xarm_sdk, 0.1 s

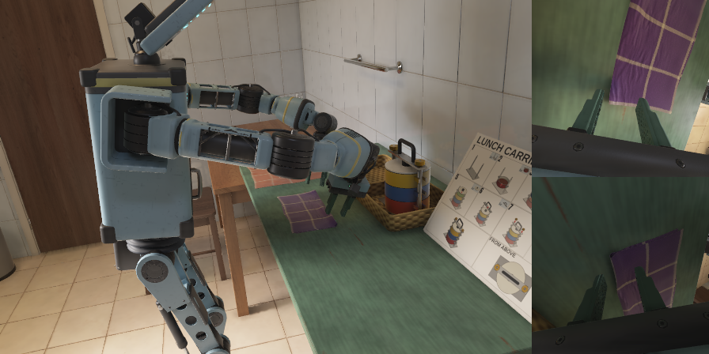R 478 -133 907, -33 23 -91, -94 0 34, 38. L 485 115 906, -31 -22 -92, -95 1 32, 44. Base. Camera 129 -1244 1482, 13 92 -36, 98 -18 -11
right.set_servo_cartesian([478.0, -133.4, 907.0, 159.5, 12.5, -94.9])
right.set_gripper_position(297)
left.set_servo_cartesian([485.2, 115.2, 906.3, 161.1, -12.3, -86.7])
left.set_gripper_position(337)
base.move(0.0, 0.0, 0.0)

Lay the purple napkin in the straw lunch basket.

right.set_servo_cartesian([485.6, -128.0, 927.3, 161.6, 11.9, -85.9])
right.set_gripper_position(349)
left.set_servo_cartesian([480.1, 113.8, 927.0, 163.0, -12.0, -78.6])
left.set_gripper_position(368)
base.move(0.1, 0.0, 0.0)
